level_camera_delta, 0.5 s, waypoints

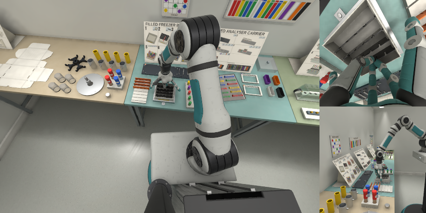R 42 804 582, 3 100 0, 13 0 99, 2, tips 0 -7 147, 102 -33 138, 6 8 148, -7 8 148, -107 -34 135. Base. Camera 855, 0 89 45, 100 0 0

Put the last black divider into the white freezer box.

R500504500500500500498t500501499i500500500m499498499r501498499l500500500 B500500500
